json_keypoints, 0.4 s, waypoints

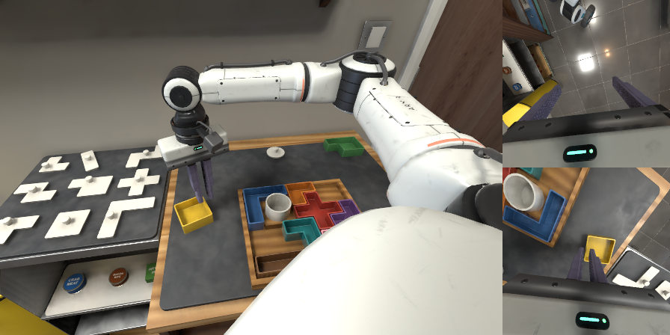R 469 -271 73, 0 0 -100, 31 95 -1, 14. L 323 417 128, 0 0 -100, -68 73 0, 128. Base. Head -48 40. Camera 128 -63 479, 52 -57 -64, -74 -67 0
{"right": {"points": [469.2, -269.9, 192.9, 463.6, -286.8, 73.0, 474.2, -254.2, 72.8]}, "left": {"points": [322.5, 416.1, 247.9, 272.4, 470.7, 127.9, 373.6, 362.8, 127.8]}, "base": [0.0, 0.0, 0.000], "head": [-0.832, 0.697]}

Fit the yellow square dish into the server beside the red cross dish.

{"right": {"points": [468.2, -270.8, 163.0, 462.8, -287.3, 43.0, 473.4, -254.7, 42.9]}, "left": {"points": [322.1, 415.9, 246.6, 271.9, 470.3, 126.7, 373.1, 362.4, 126.5]}, "head": [-0.829, 0.697]}
